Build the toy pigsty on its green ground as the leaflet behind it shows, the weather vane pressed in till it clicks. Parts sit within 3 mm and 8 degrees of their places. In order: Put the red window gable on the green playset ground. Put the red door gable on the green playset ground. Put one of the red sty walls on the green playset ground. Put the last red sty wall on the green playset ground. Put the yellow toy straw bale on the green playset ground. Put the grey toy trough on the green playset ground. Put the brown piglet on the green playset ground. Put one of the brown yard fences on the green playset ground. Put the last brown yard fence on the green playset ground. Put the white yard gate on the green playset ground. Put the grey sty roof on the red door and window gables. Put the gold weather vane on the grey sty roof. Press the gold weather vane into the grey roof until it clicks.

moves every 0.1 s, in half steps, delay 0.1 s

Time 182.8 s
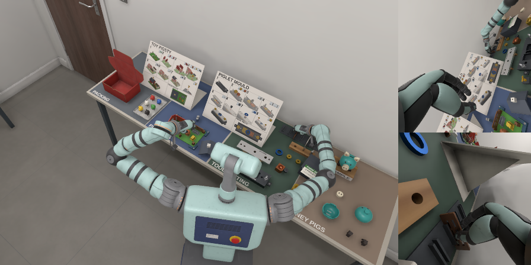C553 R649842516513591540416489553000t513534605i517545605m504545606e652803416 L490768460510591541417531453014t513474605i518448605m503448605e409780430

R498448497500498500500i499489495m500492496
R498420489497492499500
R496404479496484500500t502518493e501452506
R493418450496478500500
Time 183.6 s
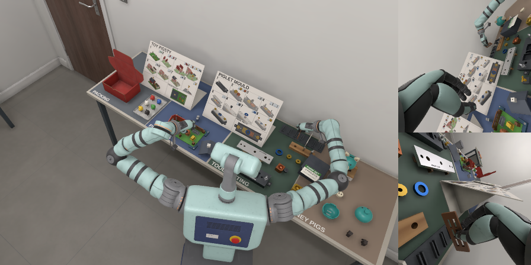C553 R642820496504592539405491530000t512534605i516545605m503545605e660790403 L490768460510591541417531453014t513474605i518448605m503448605e409780430

R410498434496472500500
R404498440496472500500e506490480
R401498443497472502500e503490489
R400496449497472502500e499500503
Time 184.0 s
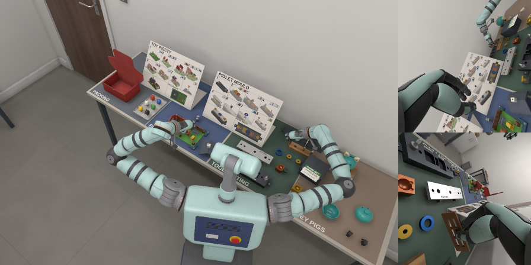C553 R621820483497593537401493511000t512534605i516545605m503545605e662787396 L490768460510591541417531452014t513474605i518448605m503448605e409780430

R397496455497470502500e497506514
R393498465499470503500
R392496473499472503500
R394498481499474503500
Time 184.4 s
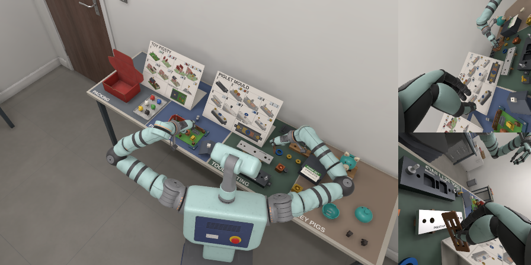C553 R599819475489593534401492490000t512534605i516545605m503545605e660789401 L490768460510591541417531452014t513474605i518448605m503448605e409780430

R400498487501476502500
R420496493501480502500t501518492m501494497
R447496498501486502500
R473496498
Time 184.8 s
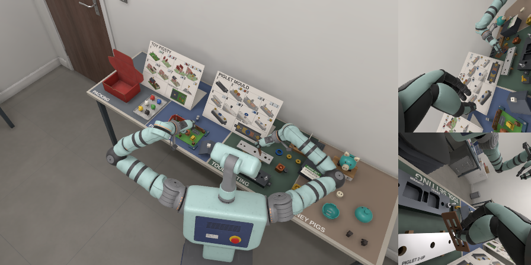C553 R581819473484593533403492475000t512534604i516546605m503545605e656793412 L490768460510591541417531452014t513474605i518448605m503448605e409780430

hold
hold
R501498497
hold
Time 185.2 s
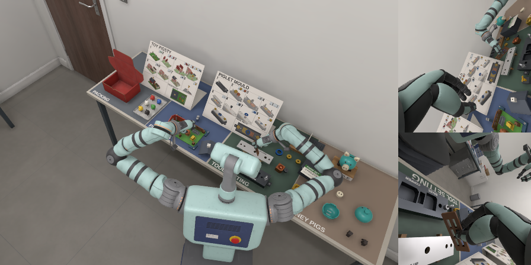C553 R580819473483593533404491475000t512534604i516546605m503545605e655793413 L490768460510591541417531453014t513474605i518448605m503448605e409780430

hold
hold
R502498499
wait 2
Rt500517493i500488495
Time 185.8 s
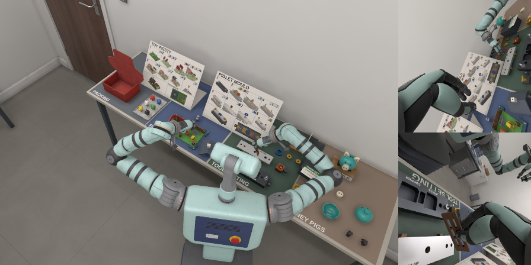C553 R580819473483593533404491475000t512534604i516546605m503545605e655794413 L490768460510591541417531453014t513474605i518448605m503448605e409780430

hold
B501501504
B504504516
B507509532
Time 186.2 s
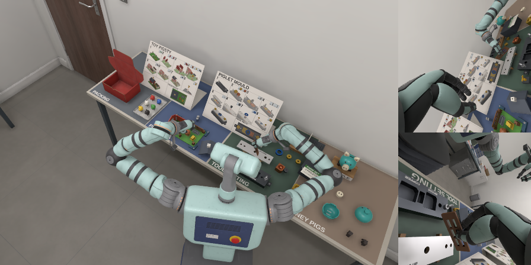C553 R578819475482593533404491473000t512534604i516545605m503545606e653794416 L488768460509591542418530451014t513474605i518448605m503448605e407780429

B510514547
B513518558
B515520565
B515520567
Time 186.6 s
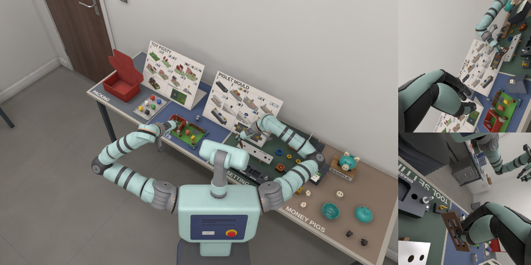C553 R550820488477593529410491457000t512534604i516545605m503545606e635794442 L464768458502591542428531438014t513474605i518448605m503448605e389781414

B514519564
B512517557
R503496495 B510513546
B507509532
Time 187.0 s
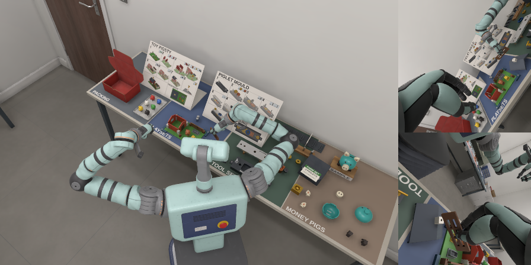C553 R519819496473593525419492442000t512534604i516545605m503545606e611794466 L439768451495591542440531426014t513474605i518448605m503448605e375780395

B503504515
hold
hold
hold
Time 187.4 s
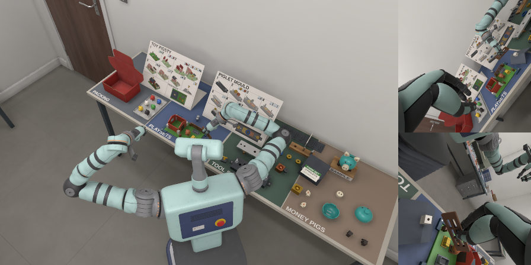C553 R515819496472593524420491440000t512534604i516545605m503545606e608794469 L437768450493591542442531425014t513474605i518448605m503448605e373780392

hold
hold
hold
hold
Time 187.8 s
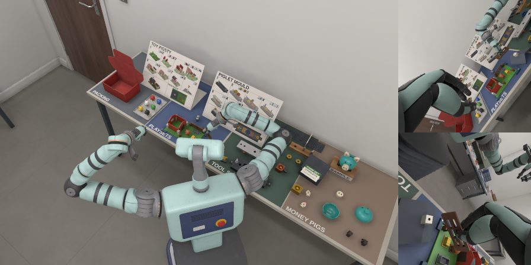C553 R515820496472593524420491440000t512534604i516545605m503545606e607794469 L436768450494591542442531425014t513474605i518448605m503448605e373780392

hold
R480504503500494500500
R457514509500484502500
R434522515502476502500
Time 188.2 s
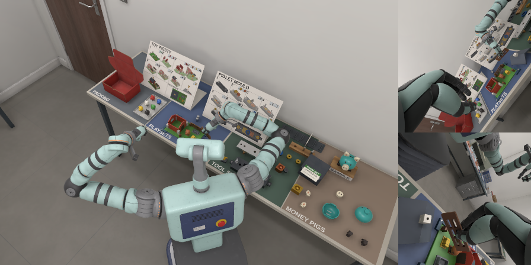C553 R511821497470593522424491436000t512534604i516545605m503545606e603796472 L437768450493591542442531425014t513474605i518448605m503448605e373780392

R416526518505472503500
R408530518505470503500
R412534517505470503500
R435536513505476503500
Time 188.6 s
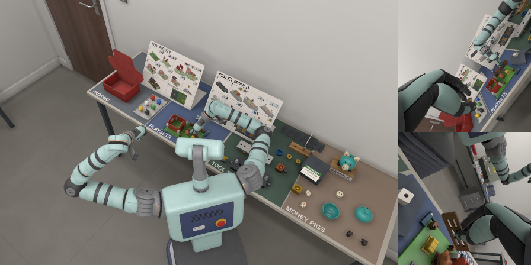C553 R491829501464592517441491420000t512534604i516545605m503545606e582804481 L436768450493591542442531425014t513474605i518448605m503448605e373780392

R463536506505484503500
R486524500
R498512498
hold
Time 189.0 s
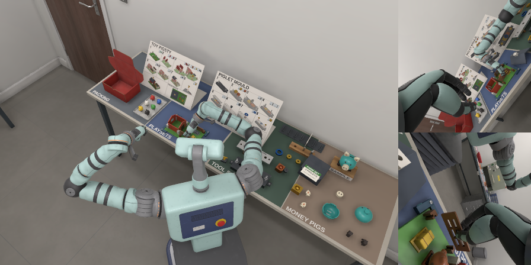C553 R486835502462591515447492416000t512534604i516545605m503545606e575807482 L437768450494591542442531425014t513474605i518448605m503448605e373780392

hold
hold
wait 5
R504496499
hold
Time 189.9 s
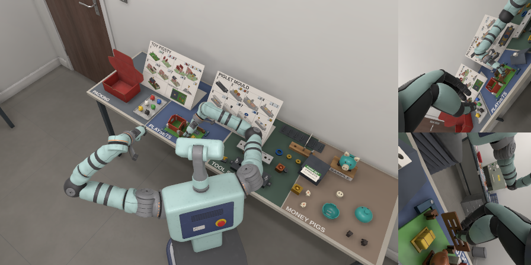C553 R486835502462591516447492416000t512534604i516545605m503545606e575808482 L436768450494591542442531425014t513474605i518448605m503448605e373780392

hold
hold
R502502498502492500500
R504506499504486499500
R504504499502490500500
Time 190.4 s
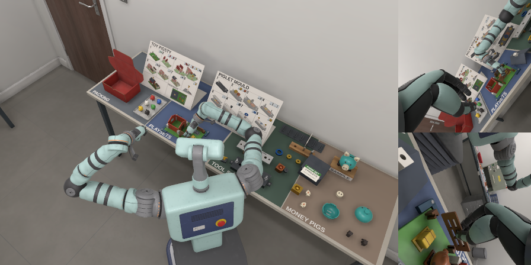C553 R486835502461591515450493414000t512534604i516545605m503545606e574808482 L437768450494591542442531425014t513474605i518448605m503448605e373780392

R502502500
hold
R502500498
R502502498t499517493
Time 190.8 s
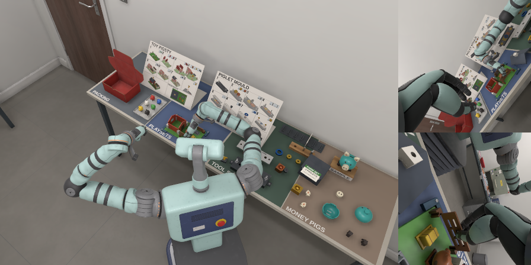C553 R486836503461591514453493412000t512534604i516545605m503545606e574808482 L436768450494591542442531425014t513474605i518448605m503448605e373780392

R502502498
R502502498
R502504498
hold
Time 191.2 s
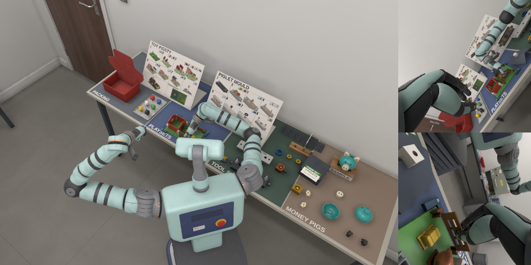C553 R486838503461591514452493412000t511534604i516545605m503545606e574809482 L437768450494591542442531425014t513474605i518448605m503448605e373780392

hold
hold
R500490500
R500484500
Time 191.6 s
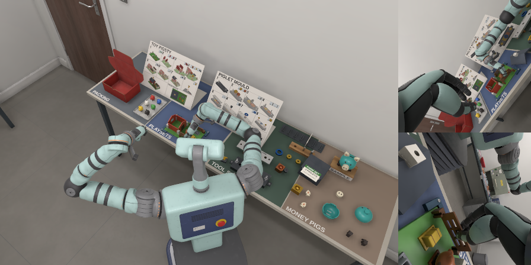C553 R486838503461591514452493412000t511534604i516545605m503545605e574809482 L437768450494591542442531425014t513474605i518448605m503448605e373780392

R502486498
R502490498
R502492498
hold
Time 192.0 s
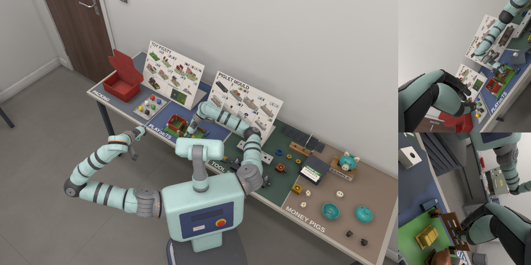C553 R486836503461591514452493412000t511534604i516545605m503545606e574808482 L436768450494591542442531425014t513474605i518448605m503448605e373780392

hold
hold
R502498498500504500500
R504500497498506500500
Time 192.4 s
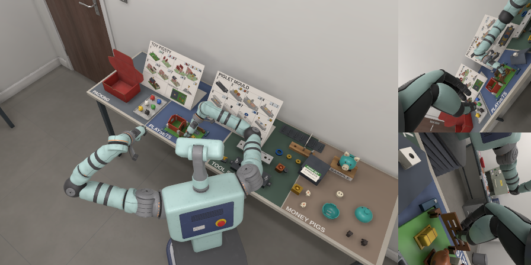C553 R486836503461591515451493413000t511534604i516545605m503545606e574808482 L436768450494591542442531425014t513474605i518448605m503448605e373780392

R504502499498504500500
R502502500
R502502500
R502502498
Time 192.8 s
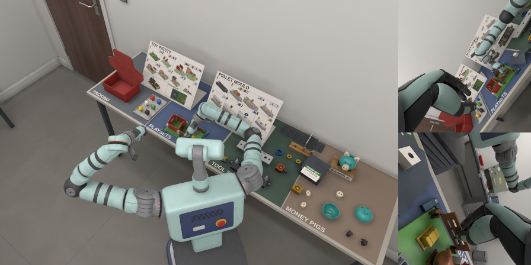C553 R486837503461591515450492414000t511534604i516545605m503545606e575809482 L436768450494591542442531425014t513474605i518448605m503448605e373780392

hold
R500498498
R499498496
R501498496
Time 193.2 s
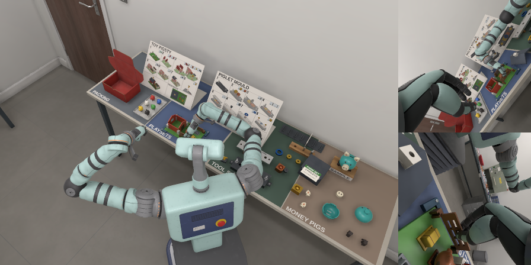C553 R486837503461591515450492414000t511534604i516545605m503545606e575809482 L436768450494591542442531425014t513474605i518448605m503448605e373780392

R504498497
R504498499
R502500500t501517493
R502502500
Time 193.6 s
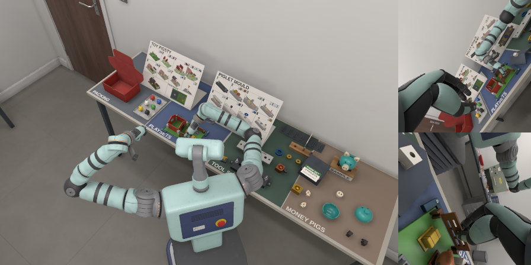C553 R486837503461591515450492414000t511534604i516545605m503545606e575809482 L437768450494591542442531425014t513474605i518448605m503448605e373780392

R502502498
hold
hold
hold
R502504498
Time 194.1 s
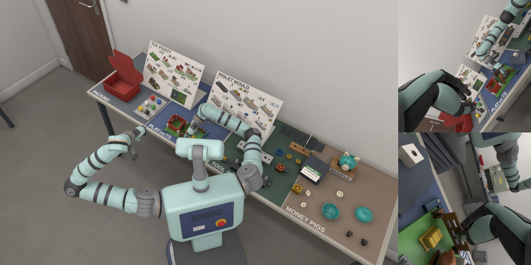C553 R486838503461591514450492414000t511534604i516545605m503545606e575809482 L436768450494591542442531425014t513474605i518448605m503448605e373780392

R502510498
R502512500
R502512500t501513495i501491496m501495498
R502508498t500504499i500497499m500498499
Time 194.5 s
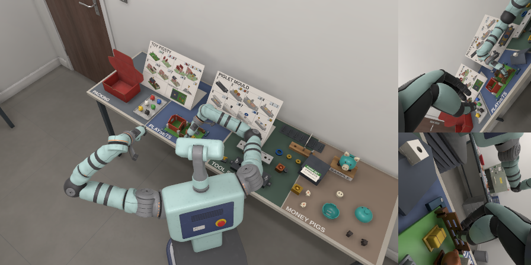C553 R486841503461591515450492414000t511534604i517545605m503545606e575811481 L436768450494591542442531425014t513474605i518448605m503448605e373780392

Rt500499500i499500500m500501500
Rt499499500i499501500m500501500
Rt500499500i500502500m500502500
Rt500498500i500502500m500503500
Rt500494500i500506500m500506500
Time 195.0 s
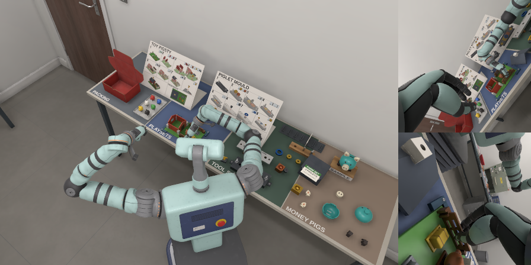C553 R486842503461591515450492414003t511531605i516548605m503547606e575812481 L436768450494591542442531425014t513474605i518448605m503448605e373780392

Rt501495500i501505500
Ri501503500
Ri501501500
Ri501500500
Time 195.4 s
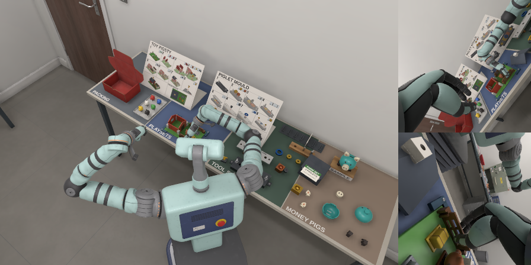C553 R486842503461591515450492414013t512527605i518552605m503553606e575812481 L436768450494591542442531425014t513474605i518448605m503448605e373780392

Rm501500499
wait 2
R504476499500502500500
R512456500500506500500t501500500e511470506
R543452505498516498500
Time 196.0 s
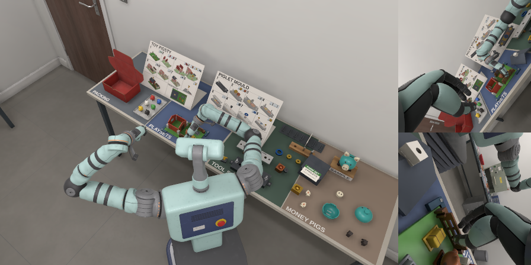C553 R487837503462591515448492415013t512527605i518552605m504553605e576808482 L436768450494591542442531425014t513474605i518448605m503448605e373780392

R577458511495526497500
R596466514495530497500
R600470516495532497500
R596472516497532496500
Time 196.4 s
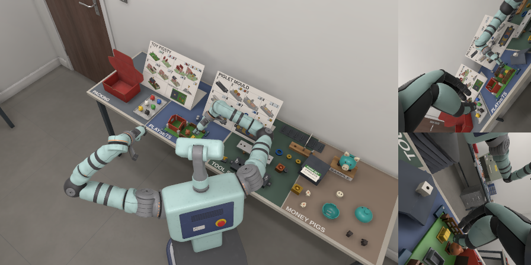C553 R506830507468592520430492429013t513527605i518552605m504553605e594802476 L437768450494591542442531425014t513474605i518448605m503448605e373780392

R588474516497528496500
R569480511498522498500
R546486507498516498500
R523492502
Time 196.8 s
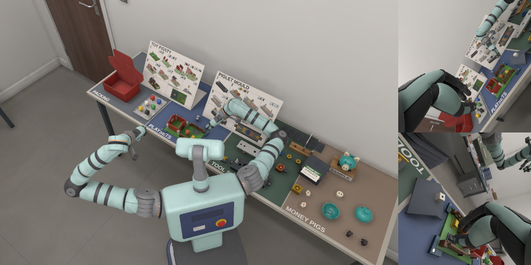C553 R522826510473593524419492442013t513527605i518552605m504553605e606798469 L437768450494591542442531425014t513474605i518448605m503448605e373780392

R506496501500502500500
hold
hold
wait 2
B499499496
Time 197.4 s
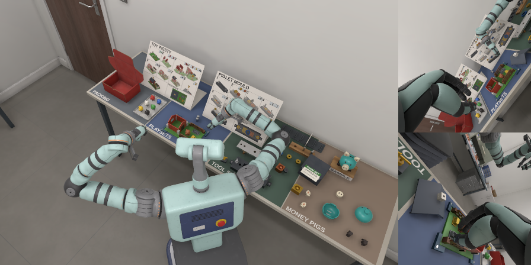C553 R523826510473593524418492443013t513527605i518552605m504553605e607797469 L437768450494591542442531425014t513474605i518448605m503448605e373780392

B496495485
B491490469
B486486453
B483483442
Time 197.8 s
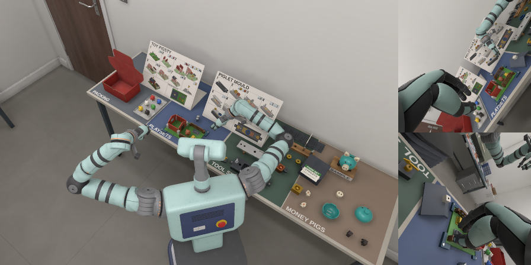C553 R535826507476593526415492448013t513527605i518552605m504553605e620797457 L445768453497591542437531429014t513474605i518448605m503448605e380780401

B481480435
B481480433
B482481436
B484483443
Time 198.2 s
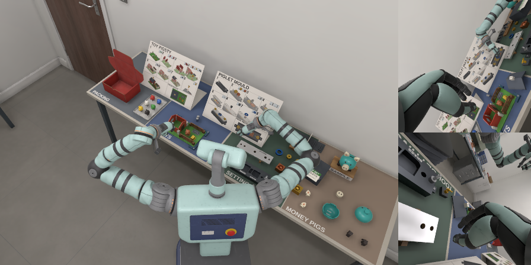C553 R573826493481593531406492466013t513527605i518552605m504553605e646797428 L475768458504591542424530443014t513474605i518448605m503448605e399780420

R496496497 B487486454
R496496497 B491491469
B496495485
hold
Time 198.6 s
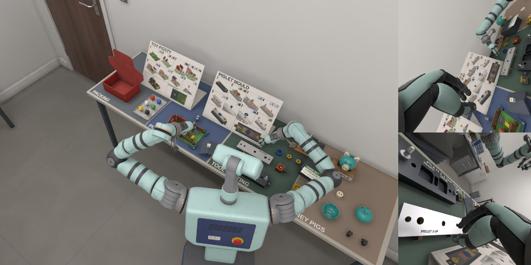C553 R595826481484593533403491478013t513527605i518552605m504553605e657797411 L493768458509591541417530452014t513474605i518448605m503448605e411781428

hold
hold
hold
hold
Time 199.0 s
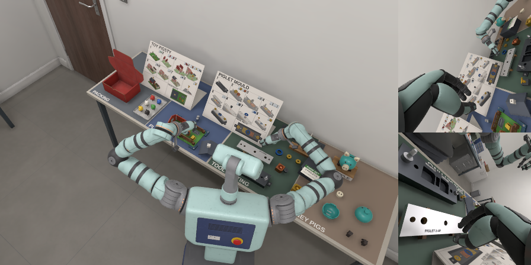C553 R594826481485593533403492478013t513527605i518552605m504553605e657797411 L492768459510591541418531452014t513474605i518448605m503448605e411780428

hold
hold
hold
hold
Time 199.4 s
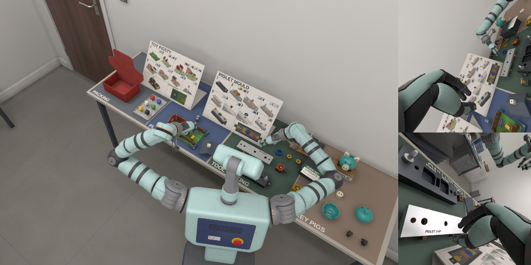C553 R594826481485593533403492478013t513527605i518552605m504553605e657797411 L492768458510591541418531452014t513474605i518448605m503448605e411780428

R519498505500506500500
R542498511500514500500
R564500517500520500500
R582502522499526498500
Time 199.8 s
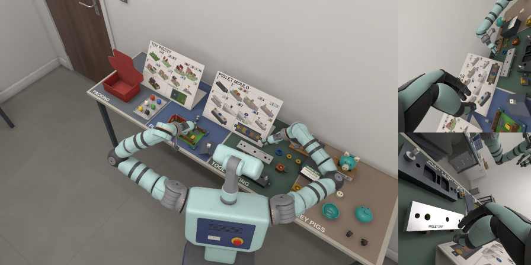C553 R601826483487593534402492485013t513527605i518552605m504553605e658797409 L492768458510591541418531452014t513474605i518448605m503448605e411780428

R592502528499530498500
R596500530502530499500
R596502530503530498500
R595502528503532498500
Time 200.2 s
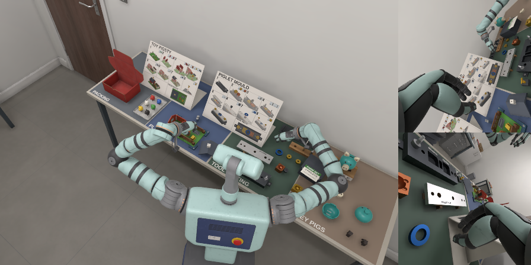C553 R621827490495593535401492507013t513527605i518552605m504553605e660796405 L492768458510591541418531452014t513474605i518448605m503448605e411780428

R597500527503532498500
R595500528504532500500e499496503
R596502530504532500500
R596504530504530500500
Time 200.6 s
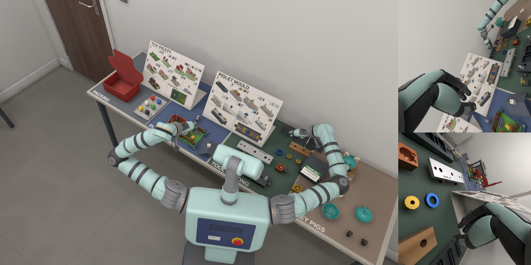C553 R643828497503593538405491530013t513527605i518552605m504553605e660795405 L492768458510591541418531452014t513474605i518448605m503448605e411780428

R591512529506530499500
R582520527506530499500
R558530518506522499500
R530536510504514500500
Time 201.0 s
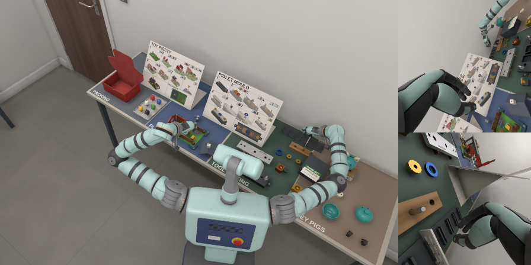C553 R662832504511591539414489549013t513527605i518552605m504553605e659799408 L492768458510591541418531452014t513474605i518448605m503448605e411780428

R511526503503508498500
R502512499
hold
hold
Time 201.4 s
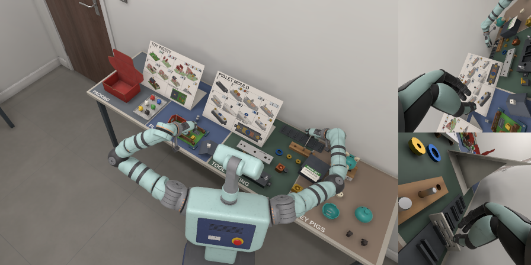C553 R665837505513591540416489553013t513527605i518552605m504553605e658801408 L492768458510591541418531452014t513474605i518448605m503448605e411780428

hold
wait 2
R496496498
hold
hold
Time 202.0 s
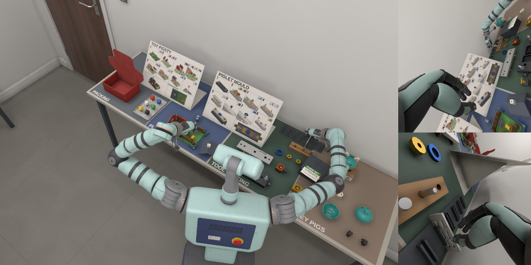C553 R665837505513590540416489553013t513527605i518552605m504553605e658801408 L492768458510591541418531452014t513474605i518448605m503448605e411780428

hold
R500508496
R500518493t500504500i500497500m500498500
R501520494t500506500i500495500m500496500
R500518496t500506500i500494500m500496500
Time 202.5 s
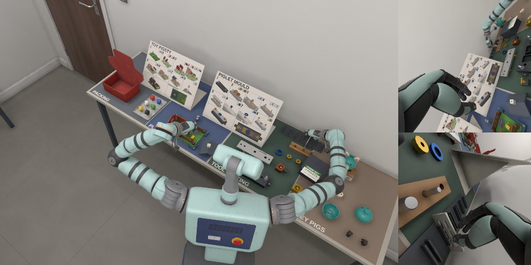C553 R665840505513590540416489553011t513528605i518551606m504552605e658803407 L492768458510591541418531452014t513474605i518448605m503448605e411780428

R498510497t500506500i500494500m500495500
Rt500506500i500494500m500495500
Rt500501499i500499499m500495500
Rt500505498i500495498m500499499
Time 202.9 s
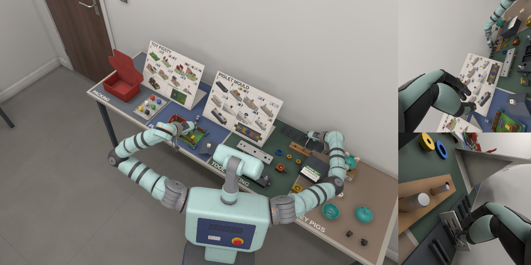C553 R665842504513590540416489553001t513533606i518546606m504547606e658803407 L492768458510591541418531452014t513474605i518448605m503448605e411780428

Rt501513495i499492496m500498498
Rt502520493i499488496m500497498
R499492498t502521492i499487495m500495498
R498474497t502519492
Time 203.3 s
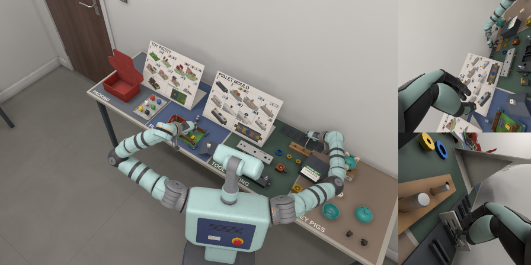C553 R665843504513591540416489553000t513534605i518545606m504547605e658803407 L492768458510591541417531452014t513474605i518448605m503448605e411780428

R496450498m500494497
R495422496e503460505
R490402495
R479394492
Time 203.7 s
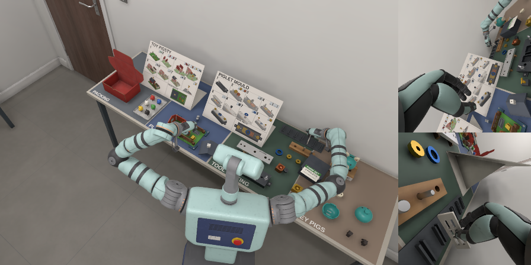C553 R665830504514590540416489553000t513534605i521544606m503547605e660796406 L492768458510591541418531452014t513474605i518448605m503448605e411780428

R468396489
R447408483
R425428478
R410456473
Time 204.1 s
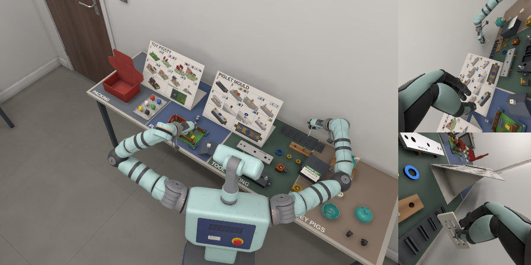C553 R655810502514590540416489553000t513534605i521544606m503547605e661787402 L492768458510591541418531452014t513474605i518448605m503448605e411780428

R400484472e508480474
R393500475t503519492i496487494
R390506479
R391510483
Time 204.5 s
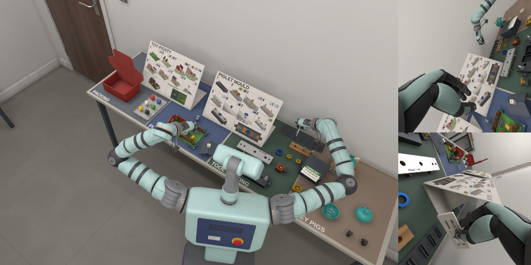C553 R634807496514590541416489553000t513534605i521544606m503547605e663783398 L492768458510591541418531452014t513474605i518448605m503448605e411780428

R390510486
R390510490
R391510492
R391508495
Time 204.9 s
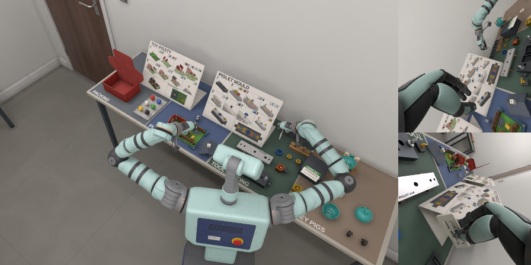C553 R610810493514590540416489553000t513534605i522543605m503547605e660784404 L492768458510591541418531452014t513474605i518448605m503448605e411780428

R392508496500500500500
R391508499t503520492i495487494m501493496
R391508499
R391510499
